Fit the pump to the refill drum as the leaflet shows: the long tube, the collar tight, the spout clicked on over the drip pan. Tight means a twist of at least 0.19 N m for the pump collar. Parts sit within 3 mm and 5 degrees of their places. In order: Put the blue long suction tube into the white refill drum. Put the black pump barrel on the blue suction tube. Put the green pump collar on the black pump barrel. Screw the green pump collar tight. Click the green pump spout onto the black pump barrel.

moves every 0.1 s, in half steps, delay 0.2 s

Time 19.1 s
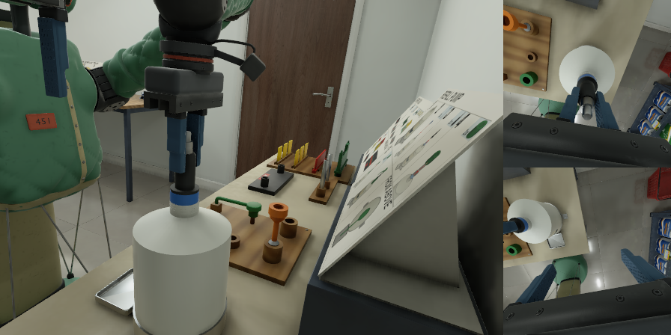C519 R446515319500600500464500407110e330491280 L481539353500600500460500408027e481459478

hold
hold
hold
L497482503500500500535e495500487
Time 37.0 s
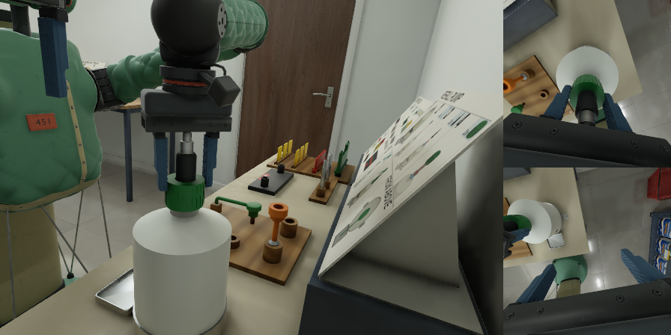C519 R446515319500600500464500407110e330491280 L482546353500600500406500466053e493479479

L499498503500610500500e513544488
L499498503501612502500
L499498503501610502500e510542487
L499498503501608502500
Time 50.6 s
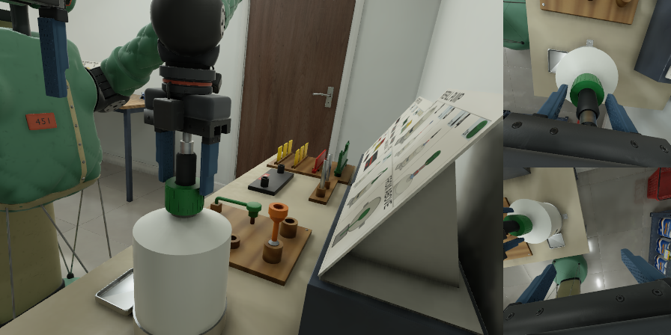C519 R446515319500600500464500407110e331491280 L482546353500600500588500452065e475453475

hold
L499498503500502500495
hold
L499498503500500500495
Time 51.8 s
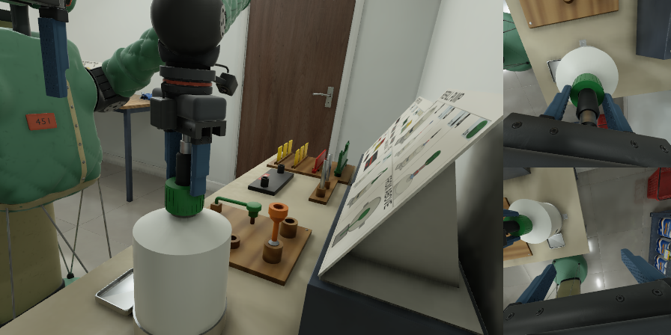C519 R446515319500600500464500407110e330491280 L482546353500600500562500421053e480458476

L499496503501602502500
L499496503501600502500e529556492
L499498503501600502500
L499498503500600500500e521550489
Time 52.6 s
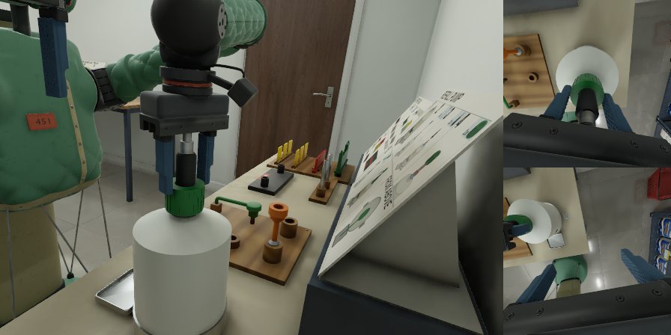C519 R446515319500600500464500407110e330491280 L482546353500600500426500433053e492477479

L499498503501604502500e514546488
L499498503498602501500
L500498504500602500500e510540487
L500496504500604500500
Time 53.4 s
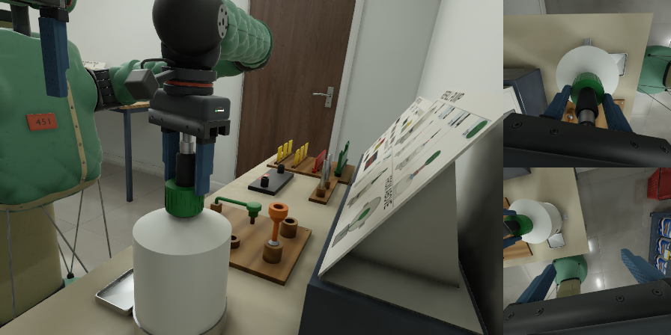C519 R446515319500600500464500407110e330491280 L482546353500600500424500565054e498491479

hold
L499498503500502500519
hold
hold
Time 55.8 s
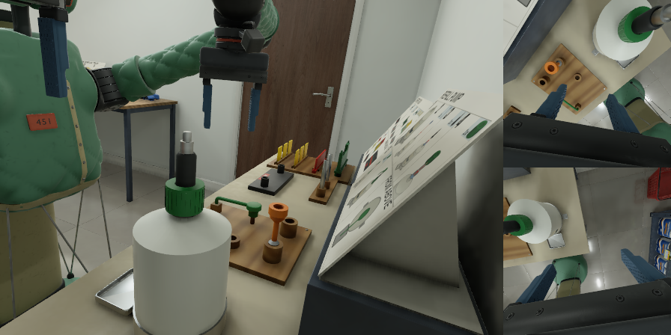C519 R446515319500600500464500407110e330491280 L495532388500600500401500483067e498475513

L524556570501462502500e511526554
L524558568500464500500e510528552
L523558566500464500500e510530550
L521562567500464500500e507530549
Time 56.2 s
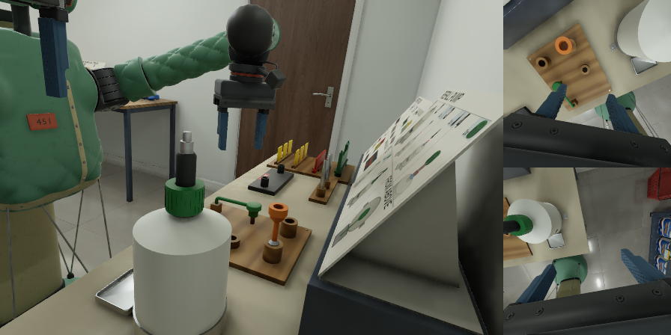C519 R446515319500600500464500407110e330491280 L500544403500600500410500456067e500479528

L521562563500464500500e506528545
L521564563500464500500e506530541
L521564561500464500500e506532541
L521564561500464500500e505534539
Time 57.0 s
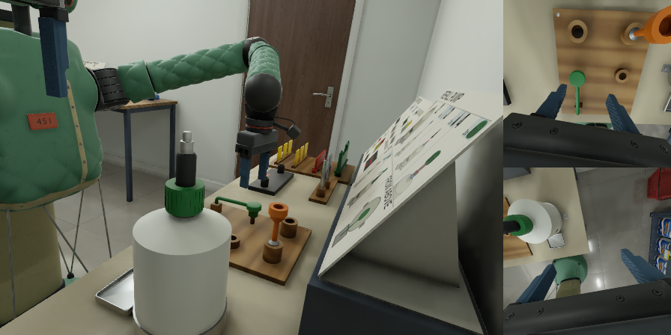C519 R446515319500600500464500407110e330491279 L509572429500600500445500416067e501489551

L503512514
hold
hold
hold
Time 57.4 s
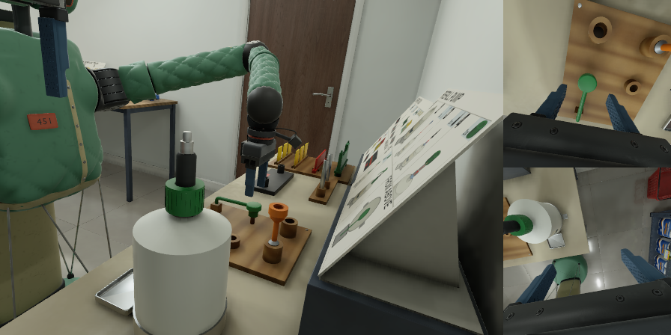C519 R446515319500600500464500407110e330492279 L511578433500600500460500408067e501492555

L500516500500500500490
L502536499
L501552502e513528479
L501556502e513528484
L498544501e511526485
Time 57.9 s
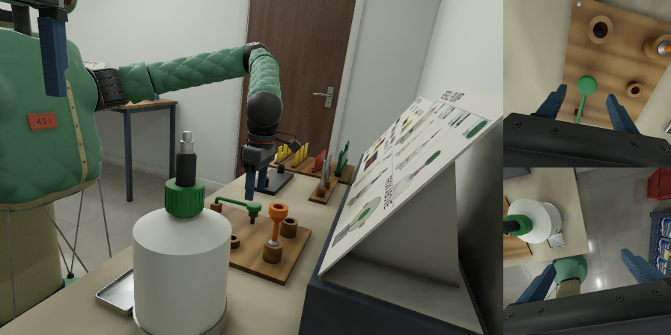C519 R446515319500600500464500407110e330492279 L511582433500600500460500408061e502495555

L499528503e508520488
L499512503
L499504503
hold
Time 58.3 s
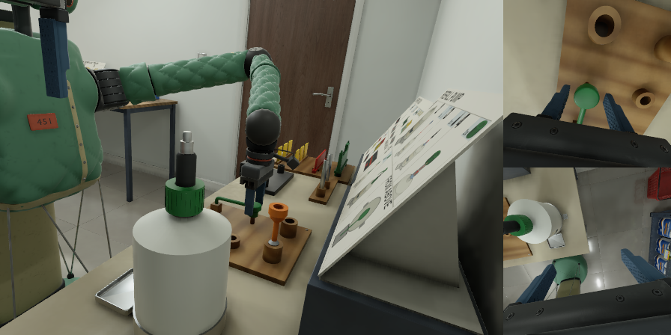C519 R446516319500600500464500407110e330492279 L511592433500600500460500408057e503498553

L499498503500500500460
L499496503500500500460
L499496503500500500460
L499496503500500500460
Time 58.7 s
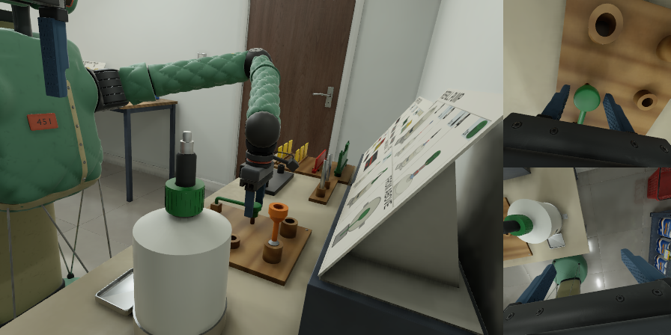C519 R446515319500600500464500407110e330492279 L511593433500600500460500408057e503499553

hold
hold
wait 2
L498476501
L498448501
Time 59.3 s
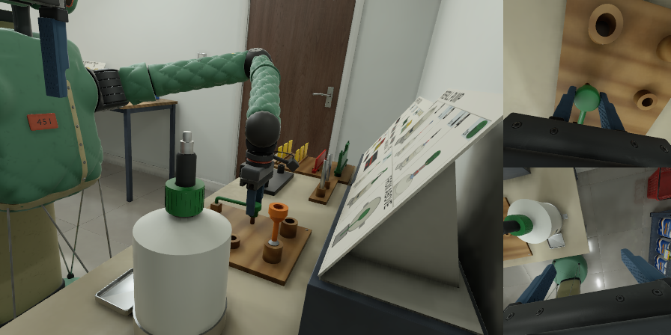C519 R446515319500600500464500407110e330492279 L511593433500600501460500408038e503499553

L497420499e492470501
L495404493e490460496
L489396474e493456477
L483404459500500500500e496460458
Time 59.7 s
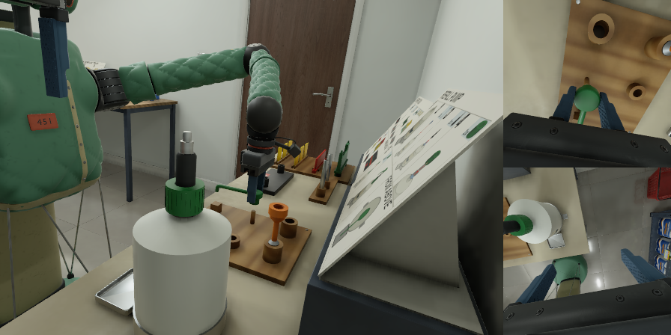C519 R446515319500600500464500407110e330492279 L511581432500600500460500408038e502495554

L479408448e496460448
L477412444e497464445
L477408443e495462441
L477412444e495464440
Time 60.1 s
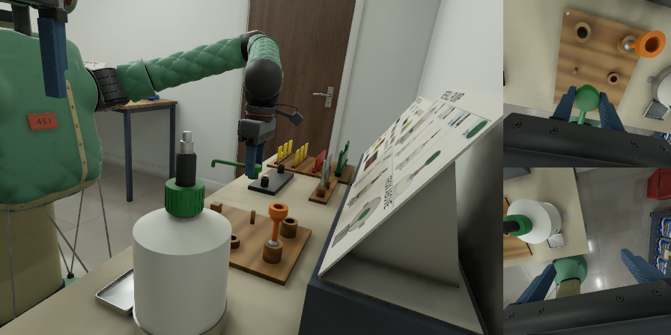C519 R446516319500600500464500407110e330492279 L508561423500600500460500408038e500485548

L475414443e493466436
L476416441e492468434
L474422435e490470428
L471424430e489470420
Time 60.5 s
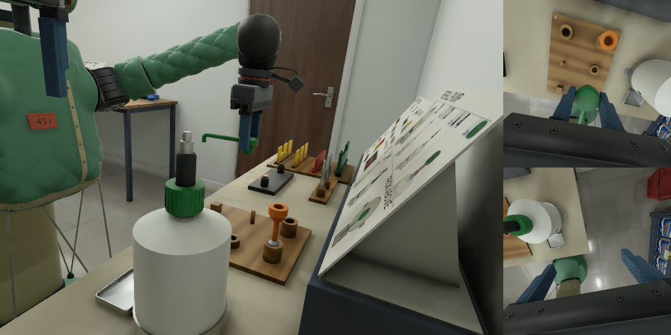C519 R446515319500600500464500407110e330491279 L503542410500600500460500408038e498475537

L469432424e489474414
L467440420e487478410
L466450417e485484405
L464456411e484488398
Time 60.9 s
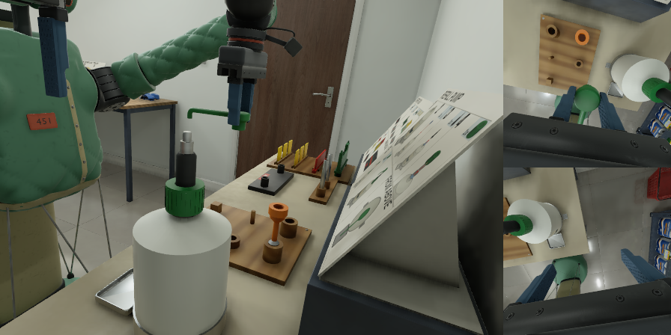C519 R446515319500600500464500407110e330491279 L497528394500600500460500408038e495467522

L462468407e483494395
L461476404e480500392
L461486406e477506391
L463492409e477510395
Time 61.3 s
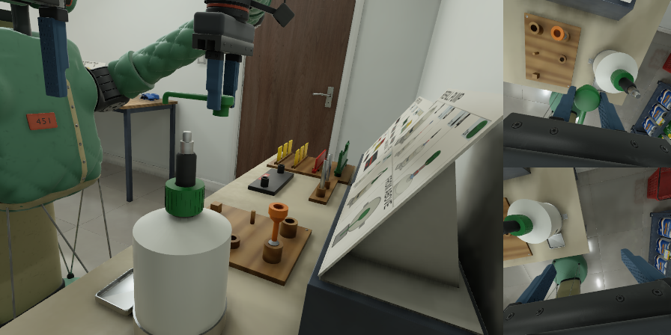C519 R446515319500600500464500407110e330491280 L490520374499600501460500408038e490462503

L468498422e480514409
L477500443e485516426
L487498473
L496496495
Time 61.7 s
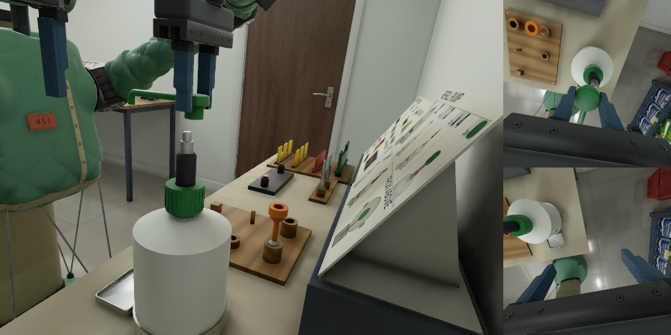C519 R446515319500600500464500407110e330491280 L483519355500600501460500408038e485462484

hold
hold
L496512502
L496526502
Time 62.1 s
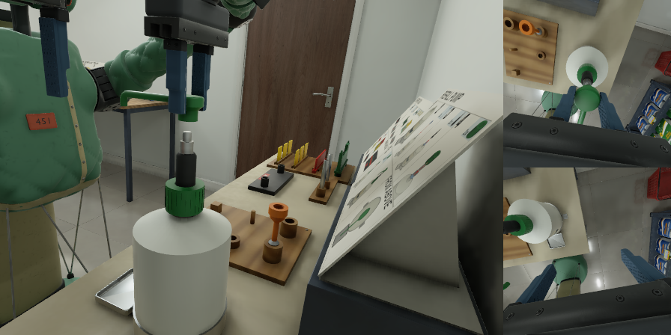C519 R446515319500600500464500407110e330491280 L482519353500600500460500408038e484463480

L499528503
L500522504
L498518505
L497516503
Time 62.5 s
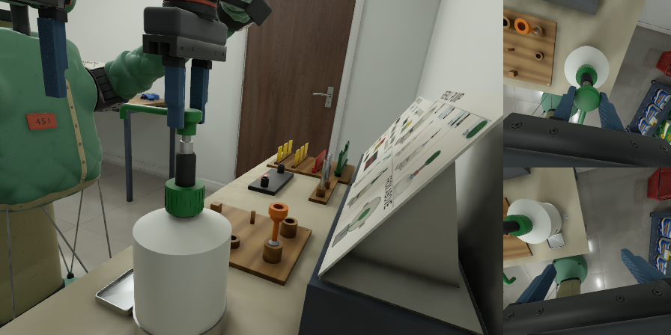C519 R446516319500600500464500407110e330491280 L482524352500600500460500408038e485465480

L499518503e502514484
L499524503
L499524503
hold
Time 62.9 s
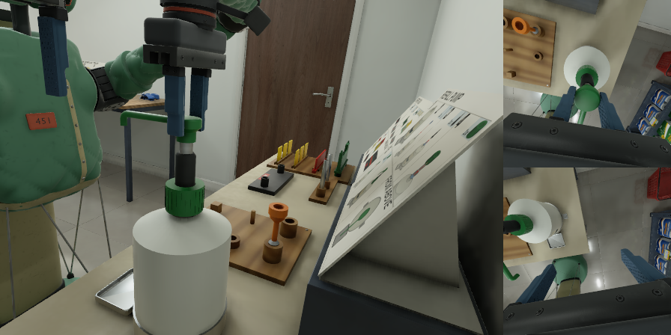C519 R446515319500600500464500407110e330491280 L482526353500600500460500408038e486465480

hold
hold
L499516503
L499506503
L499498503
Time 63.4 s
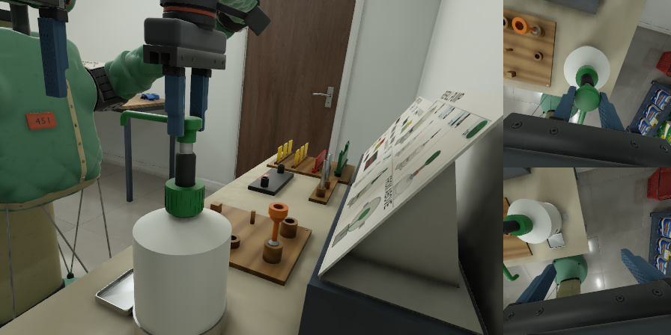C519 R446515319500600500464500407110e331491280 L482526353500600500460500408038e486465479

L499492503
L497490503
hold
hold
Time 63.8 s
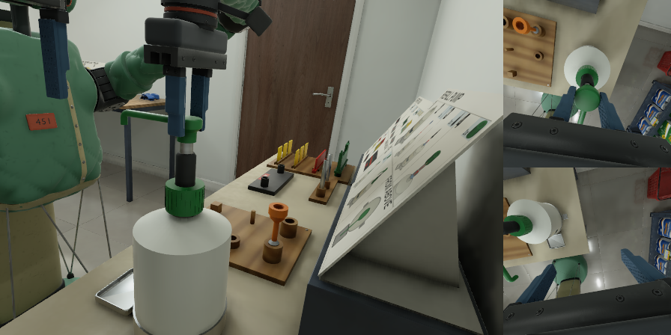C519 R446516319500600500464500407110e331491280 L482526352499600501460501408038e486466479

hold
L499490503498500501537
hold
hold
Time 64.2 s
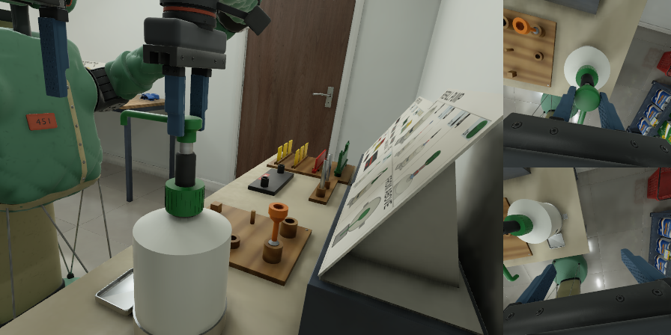C519 R446515319500600500464500407110e330491280 L482526353500600501460500408038e486465480

hold
hold
L499500503
L499496503
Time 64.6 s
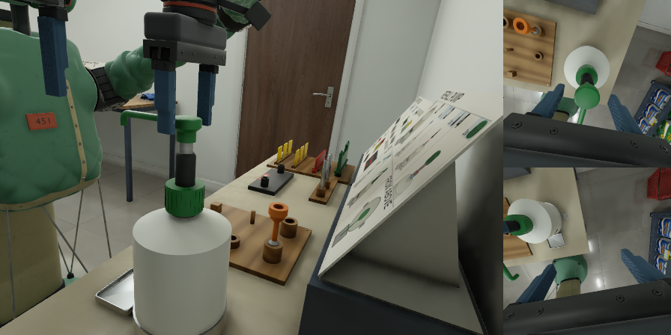C519 R446515319500600500464500407110e330491280 L482525353500600500460500408075e486465480

L497476503
L497452503e488492486
L497430503e482482483
L499420503e481482484
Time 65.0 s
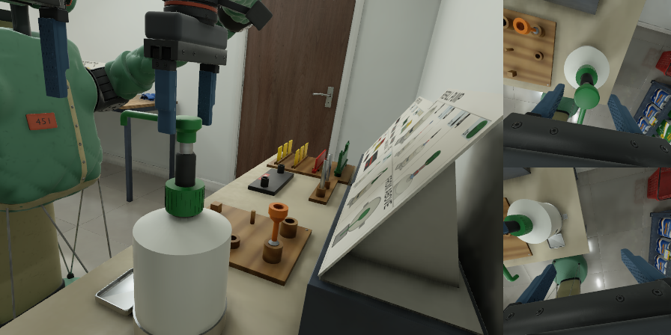C519 R446515319500600500464500407110e330491280 L482524352499600500460500408075e486465480

L499430503e484488483
L500452504e490496480
L499472503
hold
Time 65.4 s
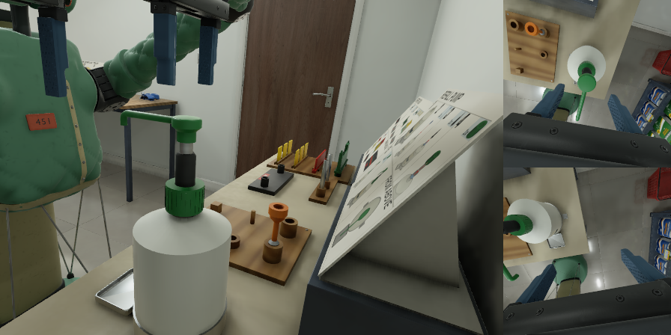C519 R446515319500600500464500407110e330491280 L482509353500600500460500408075e482459480

hold
hold
hold
hold
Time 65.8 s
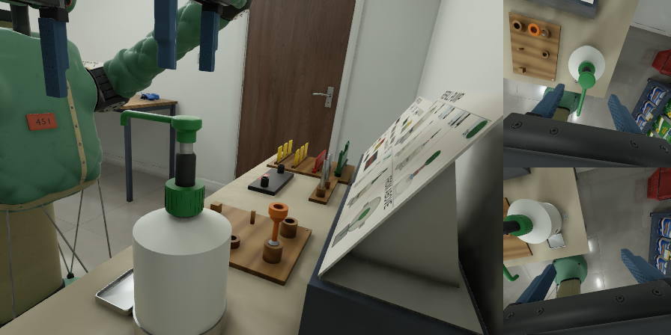C519 R446515319500600500464500407110e330491280 L482506352500600500460500408075e481458480

hold
hold
hold
hold
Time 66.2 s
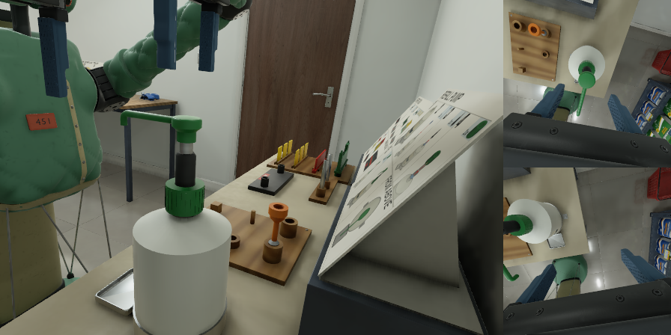C519 R446515319500600500464500407110e330491280 L482506352500600500460500408075e481458480

hold
hold
hold
hold
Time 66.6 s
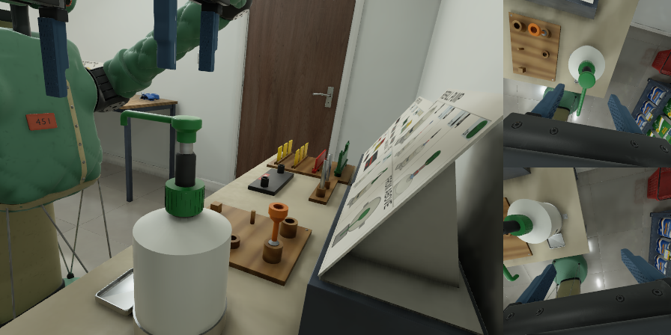C519 R446515319500600500464500407110e330491280 L482506352500600500460500408075e481458480

done
